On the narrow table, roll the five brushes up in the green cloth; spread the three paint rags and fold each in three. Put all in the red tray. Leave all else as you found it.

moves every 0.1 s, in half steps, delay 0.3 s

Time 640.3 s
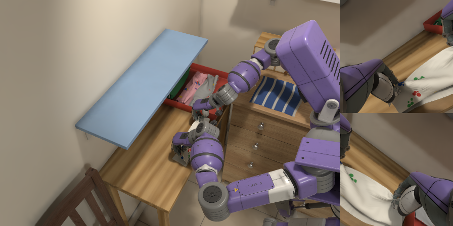C547 R523776495498600501410498544000t518545621i522559626m504556624r488553622e604707528 L502776452498600501590502456000t517454621i520440625m504443624r488447622e525723365

R507472501502500504500e510482506 L507472501501500502500
R507474501e510482506 L507472501501500502500
R504474500501500502500i498482493m500493497r500499500e506484503 L505472502502500504500
R504474500501500502500t501518491 L504474500
R505484502 L503484501
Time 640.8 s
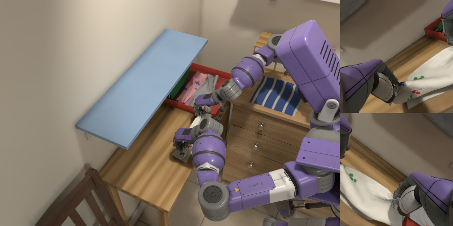C547 R525767495495600503410494544000t518545621i522560626m504557625r488553622e607703530 L504767452496600502590505456000t517454621i520440625m504443624r488447622e525720364

hold
hold
hold
hold
hold
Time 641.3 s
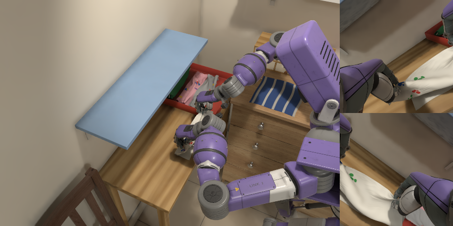C547 R526763495494600503410493544000t517545621i520560626m504556625r488552622e608701531 L505763452494600503590506456000t517454621i520440625m504443624r488447622e524719364

hold
hold
R500508500 L504504498502500504500
R500516500 L506508499503500505500
R500518500 L506512499501500506500
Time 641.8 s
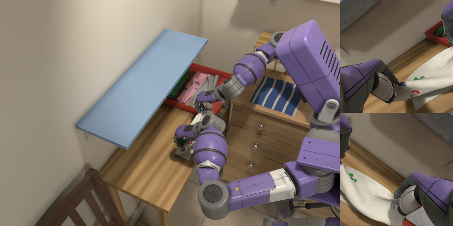C547 R526763495494600503410493544000t517545621i520560626m504556625r488552622e608701531 L505763452494600503590506456000t517454621i520440625m504443624r488447622e524719364

R500516500 L507512496501500506500
R502518499 L508512498503500505500
R503518501 L508510498503500505500
R501518502 L508512498503500505500
R499518503 L510514497503500505500
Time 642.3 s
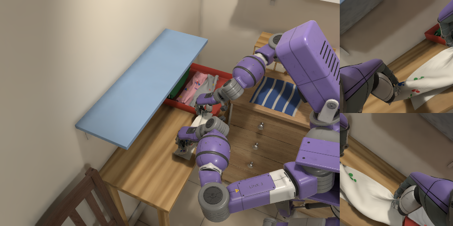C547 R526767495494600503410494544000t517545621i520560626m504556625r488552622e608703530 L506765452490599505589511456000t517454621i520440625m504443624r488447622e525720363

R501518502 L511516499503500505500
R502516504m501493497 L511516499503500505500
R500516504e501504502 L513516500503500505500e502506499
R500516504t501519491e500502500 L512514498503500505500
R501510502 L506508499
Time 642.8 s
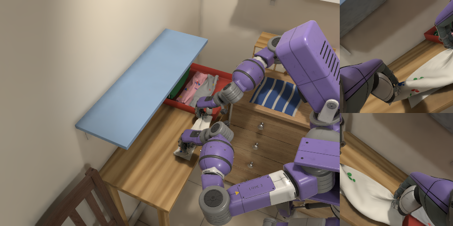C547 R527772495494600503410494544000t517545621i520560626m504556625r488552622e608706530 L509769451485599508588517456000t517454621i520440625m504443624r488447622e526723362

hold
hold
hold
R495498491 L495498491
R490498482 L489498483
R488498477 L486498478
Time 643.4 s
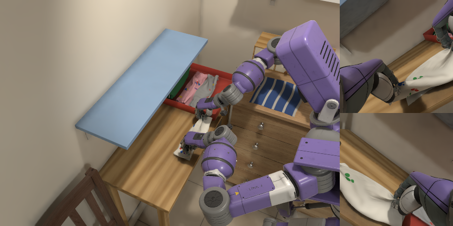C547 R527775496494600503410493544000t517545621i520560626m504556625r488552622e608707530 L511772451482598509588521457000t517454621i520440625m504443624r488447622e526725361

R488498477 L486498478
R489498479 L489498479
R489498479 L489498481
R489498479 L487498480
R488498477 L486498478
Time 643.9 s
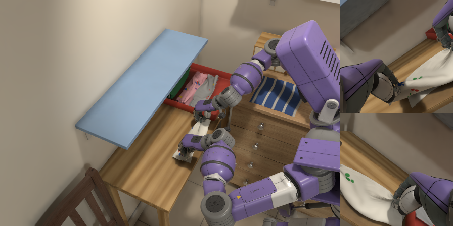C547 R525774492494600503410493544000t517545621i520560626m504556625r488552622e604707528 L508771448482598509588521457000t517454621i520440625m504443624r488447622e527724356

R489496479e481496485 L489498479
R489496479e481494485 L489496479
R489498479e484500488 L487496480
R489498479e483500486 L487498480
R489498479e483498486 L486498478
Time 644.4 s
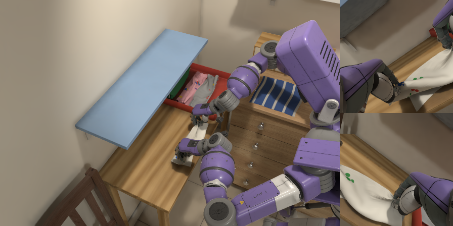C547 R521774486494600503410494544000t517545621i520560626m504556625r488552622e599708525 L505771441482598509588521457000t517454621i520440625m504443624r488447622e529722350

R489498479 L488498482
R493498488 L492498489
hold
hold
hold
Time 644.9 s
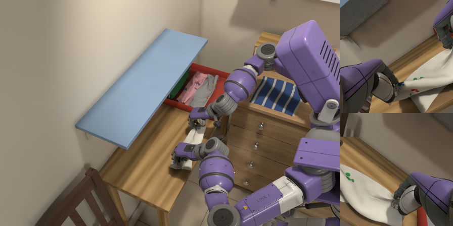C547 R518773480494600503410493544000t517545621i520560626m504556625r488552622e594707521 L501770436482598509588520457000t517454621i520440625m504443624r488447622e531721344

R504508507 L506502506501498502500
R507514512498498501500 L511504512501496502500
R508514514 L513504516
R508512514500498500500 L513504516501498502500
R509514516 L512504514501496502500e493502520
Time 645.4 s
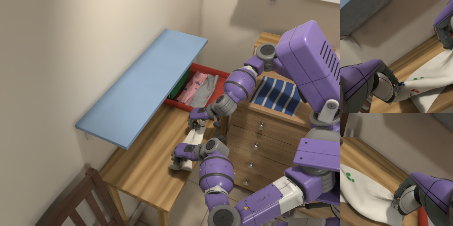C547 R518774480494600503410493544000t517545621i520560626m504556625r488552622e594708521 L501770436481598510588521458000t517454621i520440625m504443624r488447622e531721345

R509514516 L512504514
R507510517500498500500 L510504515498498501500
R507510517 L513504516
R507508517 L512504514501498502500
R507508517 L513504516
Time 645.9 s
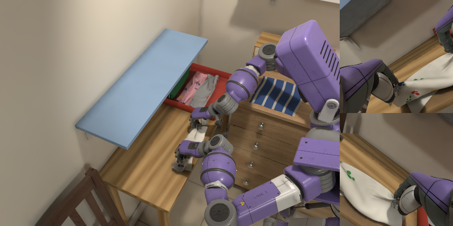C547 R520778485494600503410494543000t517545621i520560626m504556625r488552622e598710523 L505771440480597509589522460000t517454621i520440625m504443624r488447622e529722349

R507508517499498498500 L512504514
R507508517 L511504517501500502500
R507508517e512494509 L511506517
R507506517 L512506514
R503502510 L507502508500498500500
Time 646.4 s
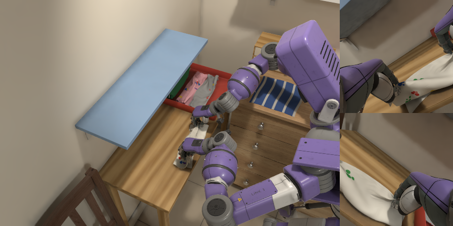C547 R522780489495600502409494541000t517545621i520560626m504556625r488552622e601711526 L508772444479597509589523461000t517454621i520440625m504443624r488447622e528725355

R502502504
L500500500
hold
R500498500499498498500 L501498502
R496498500499496498500 L505492504501498502500
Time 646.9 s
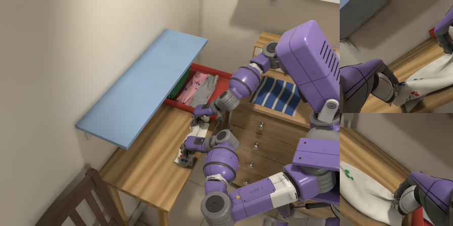C547 R523781492495600502409494541000t517545621i520560626m504556625r488552622e604710528 L510773447478597509589524462000t517454621i520440625m504443624r488447622e527727358

R490500503500494500500 L510486506501494502500
R490500503501492502500 L510484506501492502500
R490500503500492500500 L510486506501492502500
R491500505500492500500 L510488506498492501500e494494522
R491500505500492500500 L510490506498492501500
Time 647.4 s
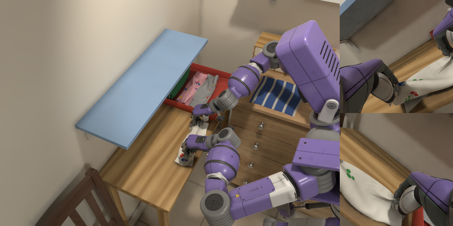C547 R522781492495600502408495538000t517545621i520560626m504556625r488552622e604710528 L511771448477597509590525465000t517454621i520440625m504443624r488447622e527727360

R490502507500494500500 L510496506501494502500
R489502506500494500500 L511502503501496502500
R490504507499494498500 L511506503501496502500
R491504509499494498500 L511506503501496502500
R491506509499494498500 L511508503500494500500
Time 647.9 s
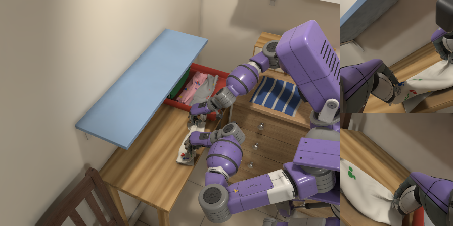C547 R520781494495600502405495531000t517545621i520560626m504556625r488552622e604710528 L514769449475596508592526471000t517454621i520440625m504443624r488447622e526727365

R491504509500494500500 L511508503
L505504502501498502500
hold
R500500500
L500502500
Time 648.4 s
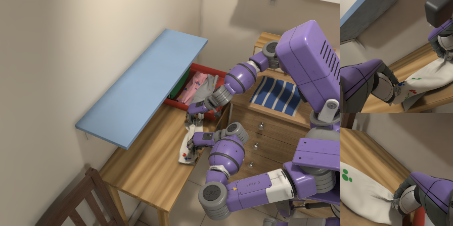C547 R517782496496600501404496526000t517545621i520560626m504556625r488552622e603710527 L517770450474596508593527475000t517454621i520440625m504443624r488447622e526729368

R498502501
R496504505500498500500 L505508504499498498500
R493506508500496500500 L507516510500496500500
R492506511500496500500 L508518511500496500500
R491506512500496500500 L506518511500496500500
R491506509499496498500 L497516506500496500500
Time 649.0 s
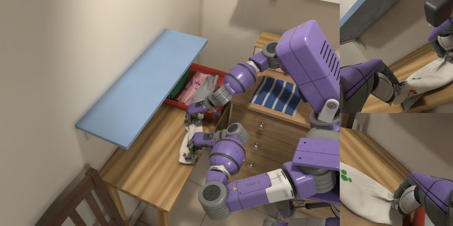C547 R517783496496600501403496526000t517545621i520560626m504556625r488552622e603710527 L517771450473596508593528475000t517454621i520440625m504443624r488447622e526730369

R493506508 L487512505499496498500
R494504506501498497500 L481510506e497494504
R495504507501496497500 L478510505499498498500
R495502507 L480510504500498496500
R497502506 L482510505499498494500
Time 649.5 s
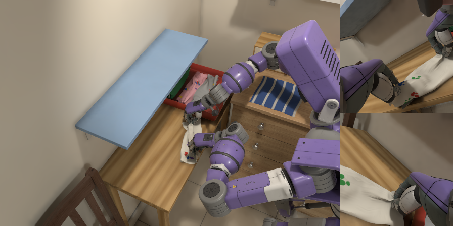C547 R515785499497600500403497522000t517545621i520560626m504556625r488552622e603711527 L517776452474596506594527479000t517454621i520440625m504443624r488447622e527733373

R497502504499498498500 L481510503499498494500
L483510502500500496500
R497502504 L483510502500500496500
R497502504501498497500 L483510502499498494500
L486510503498498492500
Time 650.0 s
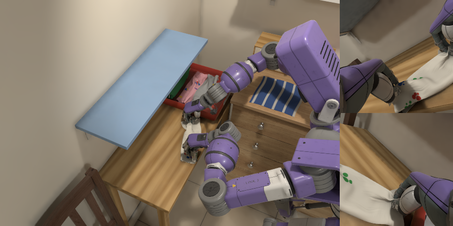C547 R514785501499600500402499520000t517545621i520560626m504556625r488552622e602710527 L512779454478597505595522480000t517454621i520440625m504443624r488447622e527733373

R498500501500500500500 L488512502498500492500
R499500503 L489514501498500492500
R499500503 L488514502500500491500
L488514502500500491500
R498502501 L489514501498500492500
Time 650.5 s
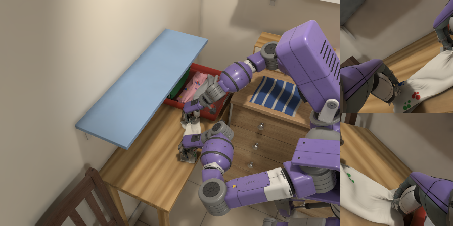C547 R513786501500600500402500519000t517545621i520560626m504556625r488552622e601710526 L508782454484599503597516481000t517454621i520440625m504443624r488447622e527733373

hold
hold
L500500500
hold
Lt501486494i500516495
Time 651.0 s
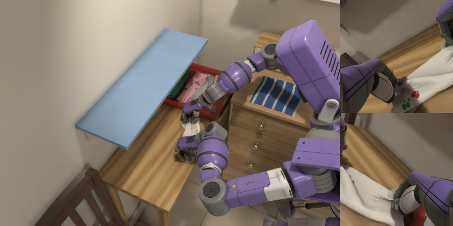C547 R513786502500600500402500519000t517545621i520560626m504556625r488552622e601710526 L505785455491600502598509481000t517454621i520440625m504443624r488447622e527733373

L496500500499500498500t501490496i501514495m500505498
L494500501500500496500t501491497i501513496m500504499
L492500502t500496499i500509497m501502499r500498500
L491500500499500498500t498505502i499503499m501499500r500495500
L493500499499500498500t498515503i500495500m500494500r500492499
L494500501501500497500t498512503i500498500m500497501r500495500
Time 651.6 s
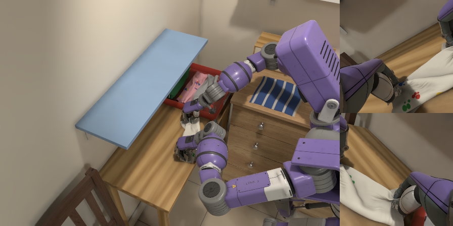C547 R513786502500600500402500519000t517545621i520560626m504556625r488552622e601710526 L504785455493600502598507481000t518455621i522441626m504442625r488447622e527733374

L494500501500500496500t499513501i500492500m500493500r500492500
L494500501t499504500i500498500m500498500r500497500
L496500500499500498500t500506500i500494500m500494500r500493500e496490502
L496500500499500498500t500502500i500498500m500498500r500497500
L494498501498500496500t500507500i500493500m500493500r500493500
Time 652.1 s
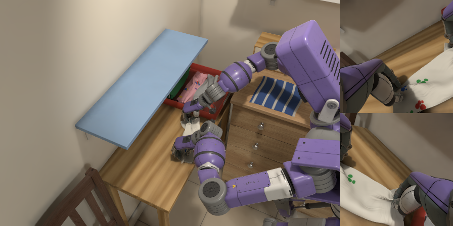C547 R513786502500600500402500519000t517545621i520560626m504556625r488552622e601710526 L502785455496600501598504481019t515470624i521436625m504436625r488437622e527732374

L496498502500500496500t500508500i500492500m500492500r500492500
L498494501500500496500
L499488498498500492500i500497500m500497500
L500484500500500491500
L500482500500500491500
